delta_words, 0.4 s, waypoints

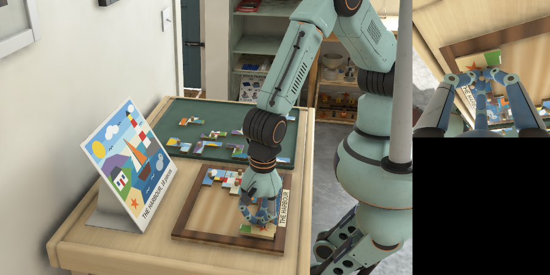R 123 679 833, 0 100 0, -53 0 85, 7, tips 0 -10 146, 10 6 146, -10 6 147. Base. Camera 729, 0 48 88, 100 1 0

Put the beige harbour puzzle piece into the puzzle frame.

R left 1 down 6 ccw 2 close 7t500508496i489495493m512494493 B500500500
